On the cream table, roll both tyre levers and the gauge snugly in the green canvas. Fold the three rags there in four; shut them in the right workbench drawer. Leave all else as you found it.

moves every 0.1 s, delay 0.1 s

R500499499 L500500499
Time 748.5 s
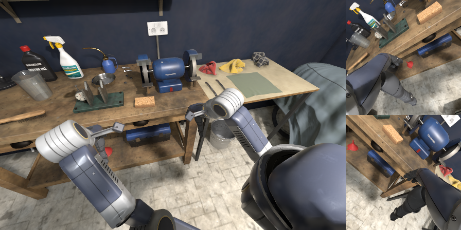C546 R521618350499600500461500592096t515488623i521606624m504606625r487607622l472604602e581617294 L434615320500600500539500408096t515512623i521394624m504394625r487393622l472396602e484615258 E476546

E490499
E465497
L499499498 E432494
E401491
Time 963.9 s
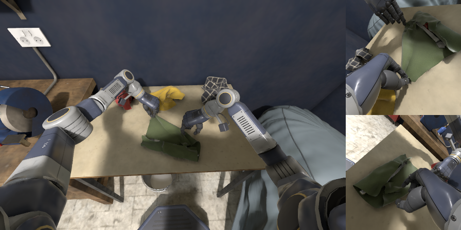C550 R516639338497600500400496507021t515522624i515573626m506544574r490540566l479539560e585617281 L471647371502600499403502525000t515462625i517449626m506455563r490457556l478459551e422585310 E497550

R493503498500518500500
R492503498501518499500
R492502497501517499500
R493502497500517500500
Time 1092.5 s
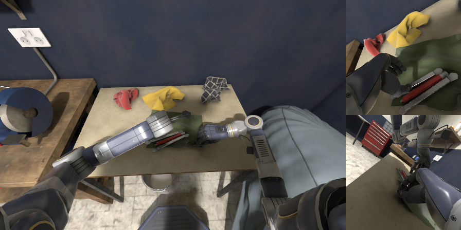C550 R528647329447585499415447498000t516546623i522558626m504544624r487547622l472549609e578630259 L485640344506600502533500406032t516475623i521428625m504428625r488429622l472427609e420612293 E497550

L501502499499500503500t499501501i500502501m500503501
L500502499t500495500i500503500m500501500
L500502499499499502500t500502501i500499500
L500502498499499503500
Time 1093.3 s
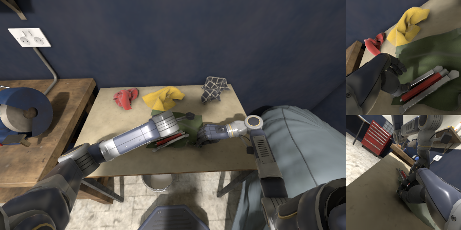C550 R528647329447585499415447498000t516547623i522558626m504544624r487547622l472549609e578630259 L486642344500600500534500406030t515475625i521430626m504431625r488430622l472428609e423612295 E497550

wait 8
L500503500
L499508500
L499510499e498501498
L499509499
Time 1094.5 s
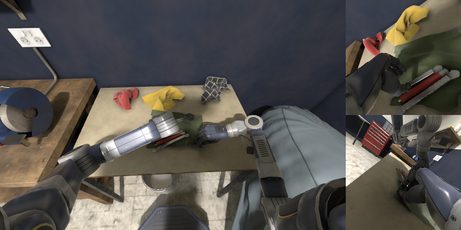C550 R528647329447585499415447498000t516547623i522558626m504544624r487547622l472549609e578630259 L486644344500600500534500406030t515475625i521430626m504431625r488430622l472428609e422612294 E497550

L499506500
L499504501
L499504501
L499504500
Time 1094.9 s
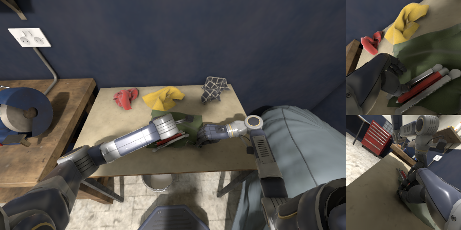C550 R528647329447585499415447498000t516547623i522558626m504544624r487547622l472549609e578630259 L485647345500600500534500406030t515475625i521430626m504431625r488430622l472428609e422613293 E497550

L499502501
L499503501
L499504502
L498505502
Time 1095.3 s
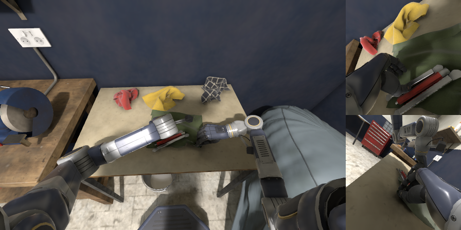C550 R528647329447585499415447498000t516547623i522558626m504544624r487547622l472549609e578630259 L485647346501600500534499406033t514478625i521430626m504431625r488430622l472428609e422613293 E497550

Lt501497499
L498505501
L498506501
Lt501496500
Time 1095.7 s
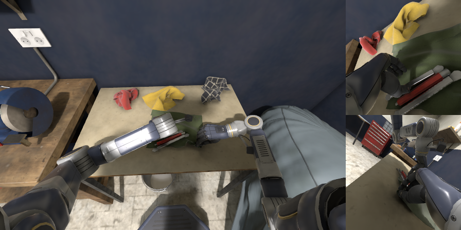C550 R528647329447585499415447498000t516547623i522558626m504544624r487547622l472549609e578630259 L485648346501600499534499406033t514478624i521430626m504431625r488430622l472428609e421613293 E497550

Lt501495500
hold
Lt501495500
Lt502494500
hold
L498506501
hold
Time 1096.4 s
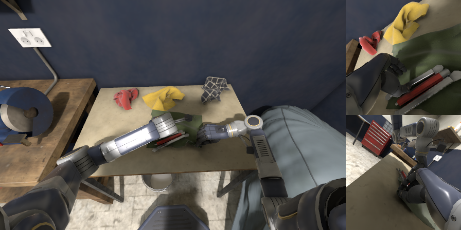C550 R528647329447585499415447498000t516547623i522558626m504544624r487547622l472549609e578630260 L485648347501600499534499406031t515477624i521430626m504431625r488430622l472428609e421613294 E497550

Lt501498500i500505500m500504500r500505500l500504500
L499506500t501500500m500505500l500505500
Li500506500r500505500l501505500
Lt501500500i500506500m500505500r500505500l501506500
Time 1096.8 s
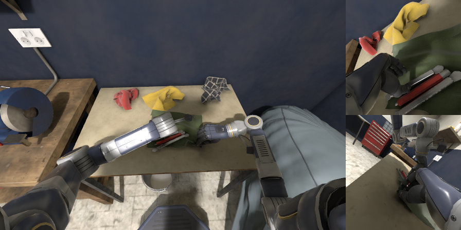C550 R528647329447585499415447498000t516547623i522558626m504544624r487547622l472549609e578630260 L485648347501600499534499406028t514479624i521436626m504436625r488435622l472433609e422613294 E497550

Lt501500500i500506500m500505500r500505500l500506500
Li500506500m500505500r500505500l500505500
Lt501499500i500506500m500505500r500506500l500505500
Li500506500m500505500r500506500l500506500
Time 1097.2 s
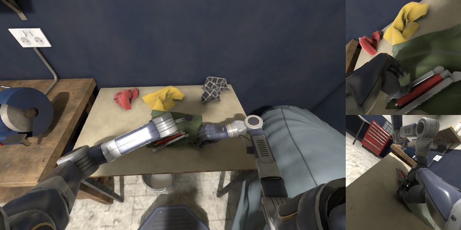C550 R528647329447585499415447498000t516547623i522558626m504544624r487547622l472549609e578630260 L485648347501600499534499406025t514482624i521442626m504441625r488441622l472439609e422613294 E497550

Li500506499m500505500r500506500l500506500
Li500505499m500505500r500506500l500506500
Lm500505500
Lt501492500m500500499r500505500l500504500
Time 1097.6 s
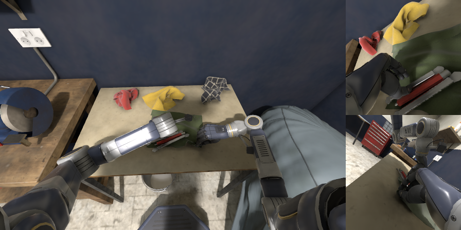C550 R528647329447585499415447498000t516547623i522558626m504544624r487547622l472549609e578630260 L485648347501600499534499406020t514483624i521449625m504447625r488448622l472447610e422613294 E497550

Lt502486499i499503499m500500499
Lt502480496i499506497m500501498
Lt502481496i499506497
Lt502485497i500507498m500505499r500498500l501498500
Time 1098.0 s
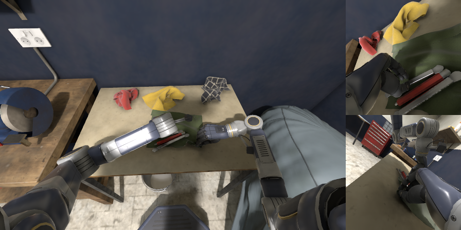C550 R528647329447585499415447498000t516547623i522558626m504544624r487547622l472549609e578630259 L485648347501600499534499406002t515468622i520454623m504449623r487451622l472449610e422613293 E497550

Lr500504498l501502500
Lr500504498
Lr501503499
Lt501492498r501502499
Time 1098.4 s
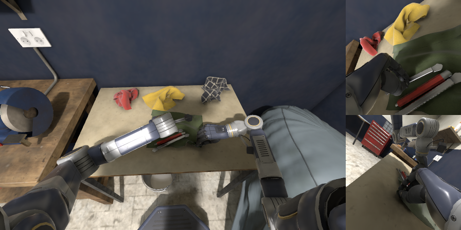C550 R528647329447585499415447498000t516547623i522558626m504544624r487547622l472549609e578630259 L485648347501600500534500406000t515467623i521456623m504450624r488453621l473451610e422613293 E497550

Lt501491497
hold
hold
hold
